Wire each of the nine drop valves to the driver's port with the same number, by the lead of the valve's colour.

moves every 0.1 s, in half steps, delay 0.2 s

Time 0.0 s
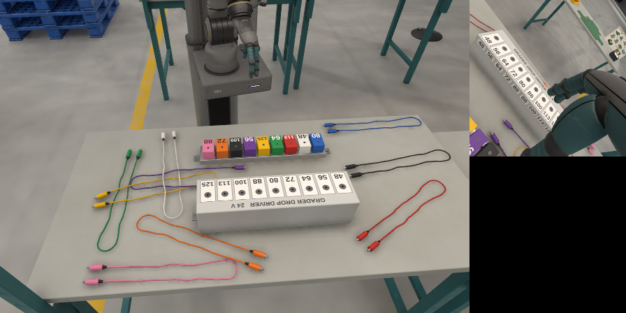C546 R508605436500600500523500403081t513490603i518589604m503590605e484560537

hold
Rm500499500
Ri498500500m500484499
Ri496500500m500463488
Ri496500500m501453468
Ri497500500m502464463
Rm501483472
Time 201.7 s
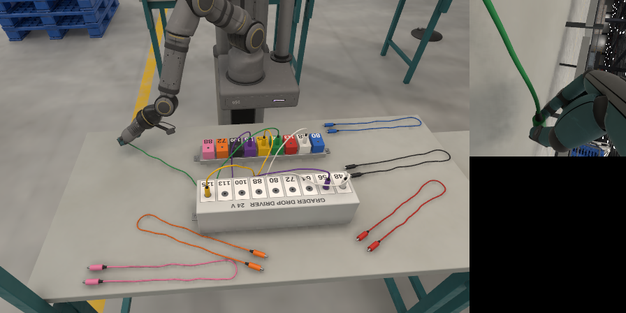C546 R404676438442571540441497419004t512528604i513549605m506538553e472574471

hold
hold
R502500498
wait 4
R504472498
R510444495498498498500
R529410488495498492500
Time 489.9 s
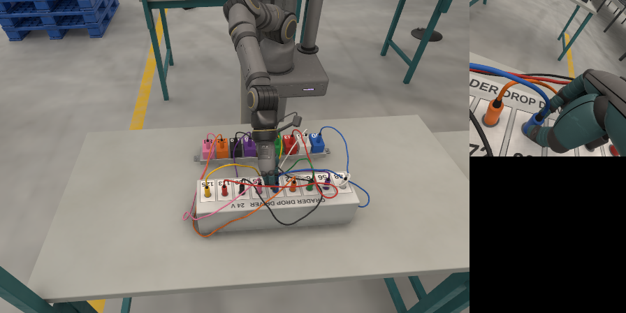C546 R523652374526596492472500404007t515526604i513552605m506538553e504584477

R494404504t499498500m500499506
R498438502i500501500m500500504
hold
Rm500500502
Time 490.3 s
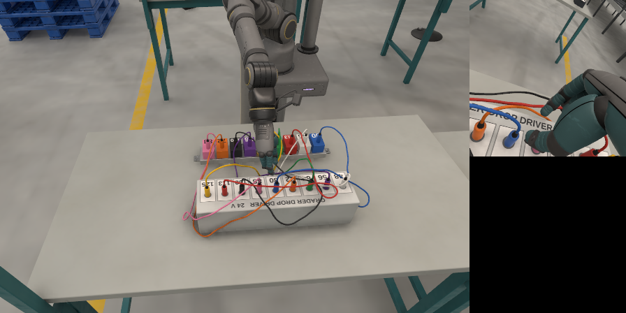C546 R522638374527596492472500404013t514521604i513557605m506536558e504580480

hold
Rm500500502
hold
R500496500t499496500i500504500m500500502
R502474502500498500500t499490500i500509500
R510448507500494500500t500485500i500514500
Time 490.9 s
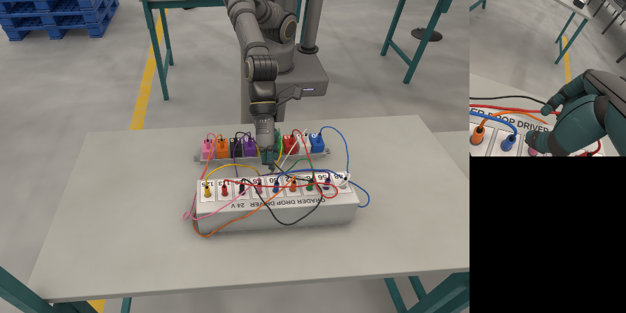C546 R522635374527596492472500404014t513521604i513558605m506537561e504579481

R531426522500490500500t500482500i500517500
R553420540500486500500t500481500i500518500
R580434560500486500500t500482499i500517498
R597454573500484500500i500511498
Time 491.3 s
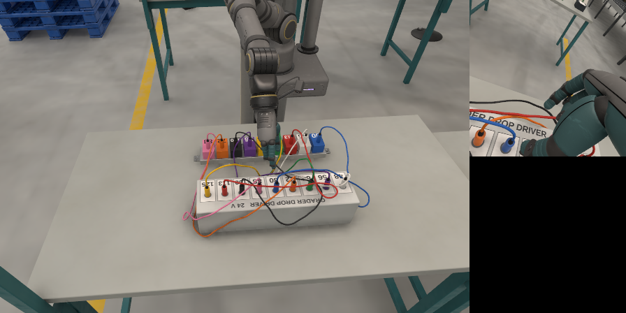C546 R524628376527596493475500403038t513505604i513575605m506536562e505576483

R607470582500484500500
R610480584502484500500
R612484586502484500500t500499500e532448552
R612486586502484500500e537450551
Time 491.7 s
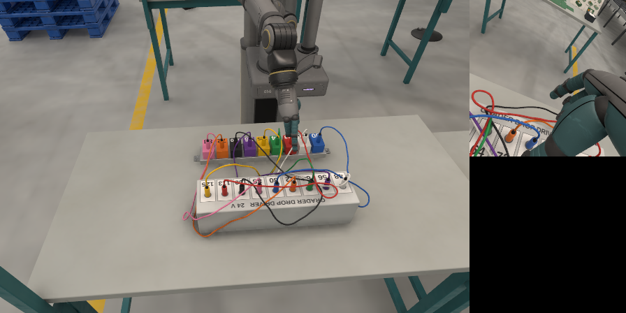C546 R539620387527596495483499401060t513490603i513588604m506536562e507567492

R612486586502482500500e539454551
R612484586502482500500
R610484584502484500500
R612486584500484500500e525476538
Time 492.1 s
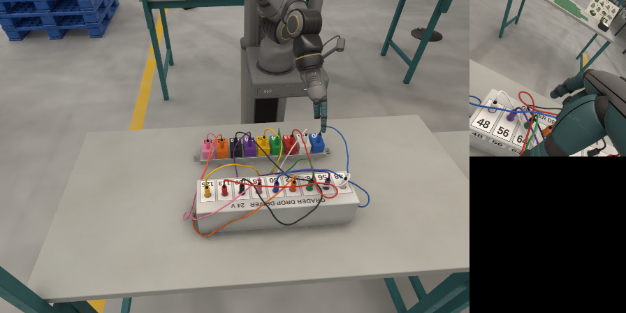C546 R556618400527596497492500400061t513489603i513589604m506536562e513560500

R612486584500484498500
R612484586500484498500
R610484586502484498500
R610484586502484500500
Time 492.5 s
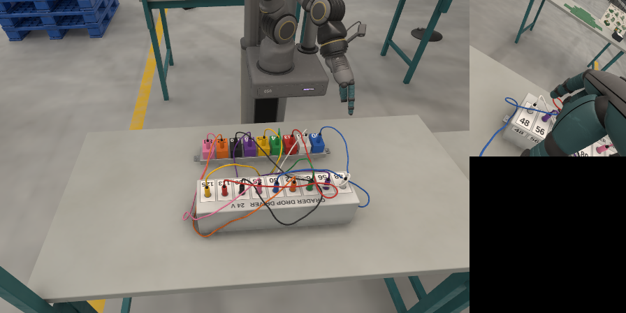C546 R574615413527596499500499400061t513489603i513589604m506536562e518556505

R610484584502482500500e533486520
R609484582500482500500
R595486571500486500500
R576490557500488500500
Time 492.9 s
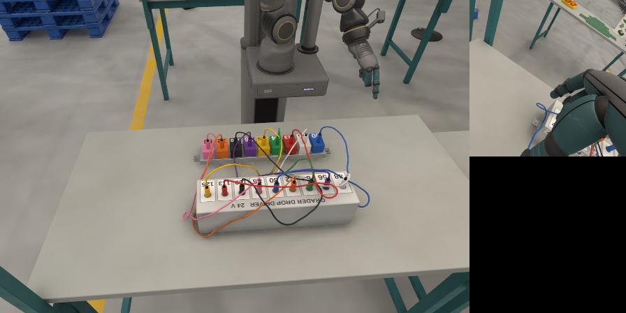C546 R589613424527596502508500400061t513489603i513589604m506536562e521554508

R548494537
hold
hold
hold
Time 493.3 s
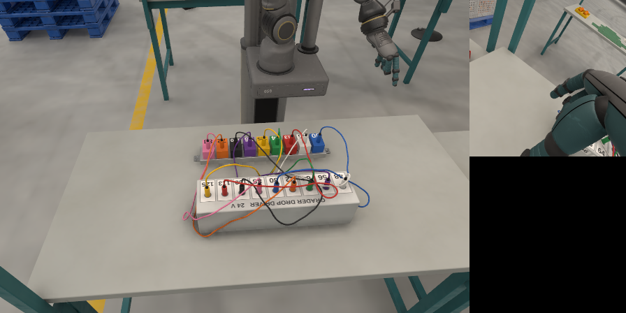C546 R603611435527596504515500401061t513489603i513589604m506536562e526553510

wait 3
R498498498
R498498496
hold
hold
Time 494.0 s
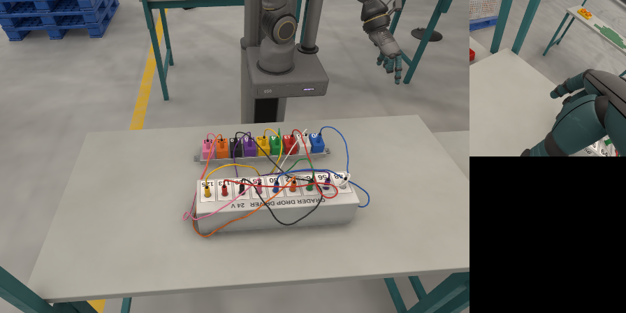C546 R603611435527596504515500401061t513489603i513589604m506536562e526553510

hold
R498500500
hold
hold
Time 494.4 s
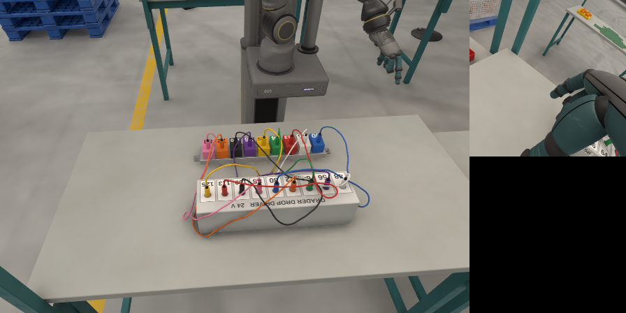C546 R603611435527596504515500401061t513489603i513589604m506536562e526553510

hold
hold
hold
hold
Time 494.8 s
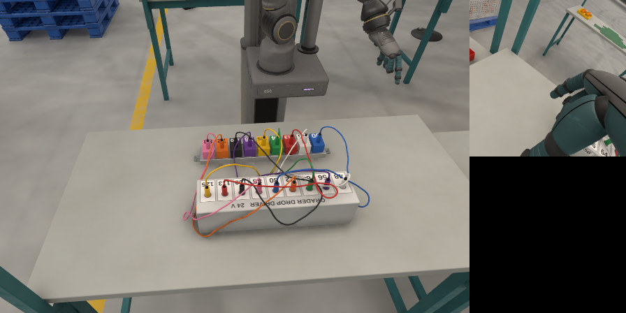C546 R603611435527596504515500401061t513489603i513589604m506536562e526553510

hold
hold
hold
hold
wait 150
done
